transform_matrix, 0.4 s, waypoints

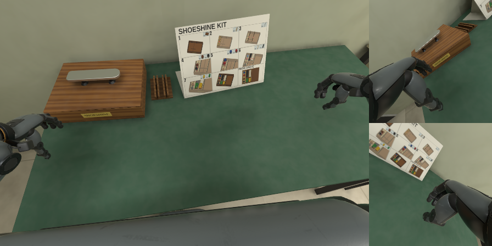R 440 -503 206, 0 0 -100, 100 -8 0, 29, tips 17 24 123, 26 70 124, 6 69 124, -13 40 67. L 396 375 178, -1 1 -100, -100 -2 1, 85, tips 16 4 123, 28 -97 124, 6 -98 124, -17 -97 121. Base. Head -6 58. Camera 118 -7 660, 52 -5 -85, -10 -100 0
right matrix: 0.083 0.997 0.004 0.440 0.997 -0.083 -0.003 -0.503 -0.003 0.004 -1.000 0.206; gripper: 0.029; thumb: 0.017 0.024 0.123; index: 0.026 0.070 0.124; middle: 0.006 0.069 0.124; ring: -0.013 0.040 0.067
left matrix: 0.015 -1.000 -0.006 0.396 -1.000 -0.015 0.009 0.375 -0.010 0.006 -1.000 0.178; gripper: 0.085; thumb: 0.016 0.004 0.123; index: 0.028 -0.097 0.124; middle: 0.006 -0.098 0.124; ring: -0.017 -0.097 0.121
base: 0.000 0.000 0.000
head: -0.099 1.018

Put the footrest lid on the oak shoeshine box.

right matrix: 0.083 0.997 0.004 0.440 0.997 -0.083 -0.003 -0.503 -0.002 0.004 -1.000 0.206
left matrix: 0.015 -1.000 -0.007 0.397 -1.000 -0.015 0.010 0.376 -0.010 0.007 -1.000 0.176; middle: 0.006 -0.097 0.124
head: -0.096 1.018
